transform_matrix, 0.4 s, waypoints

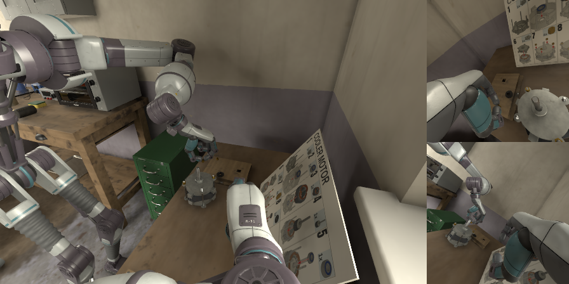R 771 -63 169, -9 56 -82, -14 81 57, 19, tips 24 31 133, 25 86 135, 8 54 93. L 577 217 90, -2 -2 -100, -78 -62 3, 0, tips 24 -44 133, 28 -68 136, 8 -56 79. Base. Camera 811 -359 535, -27 82 -51, 96 28 -4
right matrix: -0.986 -0.140 -0.093 0.771 -0.168 0.812 0.559 -0.063 -0.003 0.567 -0.824 0.169; gripper: 0.019; thumb: 0.024 0.031 0.133; index: 0.025 0.086 0.135; middle: 0.008 0.054 0.093
left matrix: 0.623 -0.782 -0.017 0.577 -0.782 -0.623 -0.020 0.217 0.005 0.025 -1.000 0.090; gripper: 0.000; thumb: 0.024 -0.044 0.133; index: 0.028 -0.068 0.136; middle: 0.008 -0.056 0.079
base: 0.000 0.000 0.000

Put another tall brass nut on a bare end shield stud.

right matrix: -0.986 -0.139 -0.093 0.771 -0.167 0.811 0.560 -0.064 -0.003 0.568 -0.823 0.169; thumb: 0.024 0.030 0.133; middle: 0.008 0.055 0.093
left matrix: 0.832 -0.554 -0.019 0.572 -0.555 -0.832 -0.016 0.194 -0.007 0.024 -1.000 0.101; thumb: 0.025 -0.051 0.130; index: 0.029 -0.062 0.132
